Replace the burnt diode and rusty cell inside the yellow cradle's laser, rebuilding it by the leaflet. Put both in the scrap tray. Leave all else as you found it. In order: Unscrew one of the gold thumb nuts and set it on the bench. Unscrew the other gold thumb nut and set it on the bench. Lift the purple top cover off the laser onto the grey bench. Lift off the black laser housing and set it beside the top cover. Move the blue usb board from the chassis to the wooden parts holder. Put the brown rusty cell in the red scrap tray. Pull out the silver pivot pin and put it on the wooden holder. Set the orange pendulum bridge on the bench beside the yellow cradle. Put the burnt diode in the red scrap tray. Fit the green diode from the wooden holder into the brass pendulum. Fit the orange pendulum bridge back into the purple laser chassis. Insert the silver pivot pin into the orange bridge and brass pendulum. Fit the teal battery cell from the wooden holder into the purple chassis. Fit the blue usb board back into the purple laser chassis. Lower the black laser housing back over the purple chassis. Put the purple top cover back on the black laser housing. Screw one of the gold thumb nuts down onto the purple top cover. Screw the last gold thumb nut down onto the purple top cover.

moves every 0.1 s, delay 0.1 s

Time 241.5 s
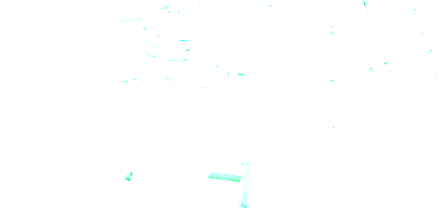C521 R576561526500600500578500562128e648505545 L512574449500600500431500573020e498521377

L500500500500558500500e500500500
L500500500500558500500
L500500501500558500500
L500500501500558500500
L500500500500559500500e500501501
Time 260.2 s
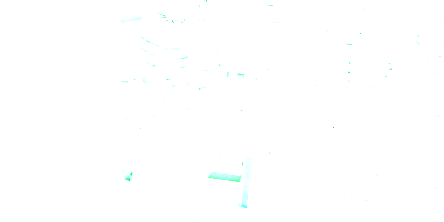C521 R576561526500600500578500562128e648505545 L512574449500600500597500477020e497523377

L500500500500554500500e500500501
L500500500500554500500
L500500500500554500500
L500500500500554500500e500500501
L500500500500554500500
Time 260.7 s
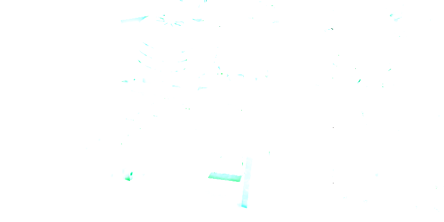C521 R576561526500600500578500562128e648505545 L512574449500600500530500405020e497524378

L500500500500554500500
L500500500500554500500
L500500501500555500500e500499501
L500500500500553500500
L500500500500540500500
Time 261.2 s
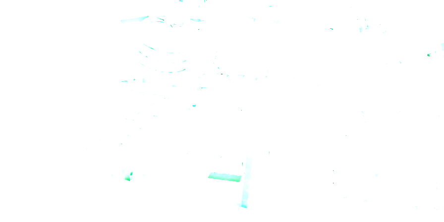C521 R576561526500600500578500562128e648505545 L512574449500600500434500425020e497525378

R500500500 L500500500500485500500
hold
hold
hold
hold
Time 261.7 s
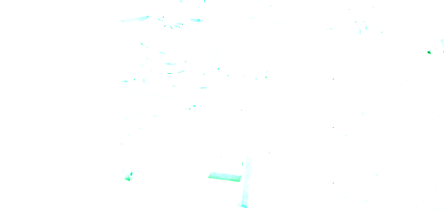C521 R576561526500600500578500563128e648505545 L512574449500600500437500423020e497525378

hold
L500500500500499500510
L500500500500499500508
hold
hold
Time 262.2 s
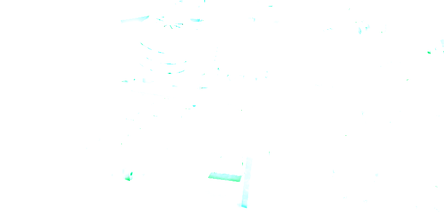C521 R576561526500600500578500562128e648505545 L512574449500600500437500422021e497525378

hold
hold
L500498500
L500496500
L500490500
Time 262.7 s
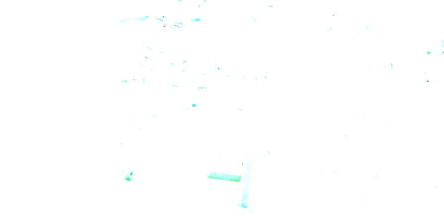C521 R576561526500600500578500562128e648505545 L512574449500600500437500422028e497525378

L500483500
L500475500500500500540
L500468500500500500540
L500466500500500500540e500486508
L500468500499500500540e500485508
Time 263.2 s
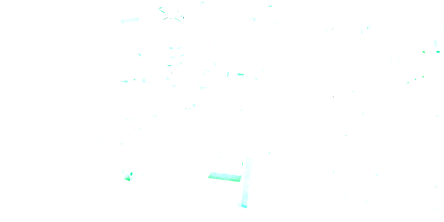C521 R576561526500600500578500562128e648505545 L512561449500600500437500422029e497522380

L500475500499500500540e500489507
L500483500500500500540e501491504
L500491500500500500540e501494501
L500497500500500500528e501497500
L500500500
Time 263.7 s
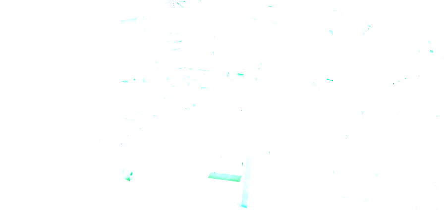C521 R576561526500600500578500562128e648505545 L512551449500600500437500422128e497516383

hold
hold
hold
hold
hold
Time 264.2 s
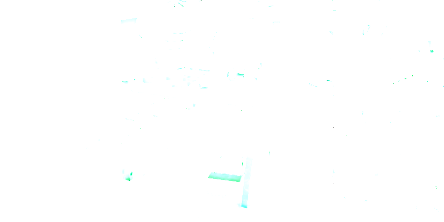C521 R576561526500600500578500562128e648505545 L512551449500600500438500422128e497516383

hold
hold
hold
hold
hold
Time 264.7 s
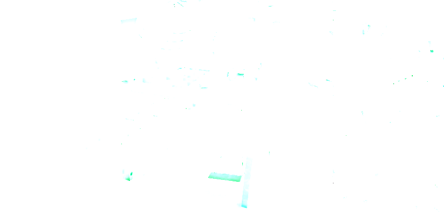C521 R576561526500600500578500562128e648505545 L512551449500600500438500422128e497516383

done
